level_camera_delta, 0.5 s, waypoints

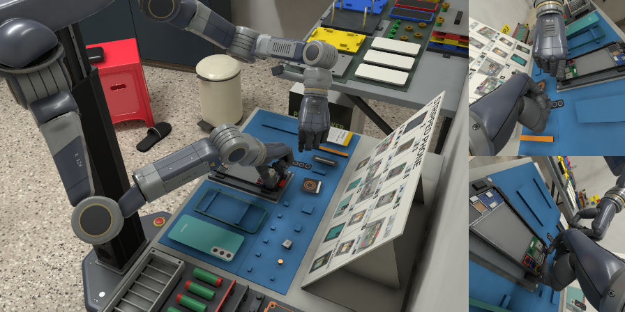R 74 811 800, 35 93 -12, 46 -6 88, 11, tips 17 29 107, 17 65 108, 6 44 71, -10 41 63, -22 39 57. L 138 785 882, -9 99 -4, 12 5 99, 0, tips 21 -44 80, 17 -48 124, 6 -43 74, -10 -40 66, -22 -39 60. Base. Camera 834, -3 67 74, 100 5 0

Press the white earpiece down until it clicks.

R496488428505498513499t500500500i500500500m500500502r500500502l501500502 L458504448t500500499i500500501m500500500r500500500l500500500 B500500500
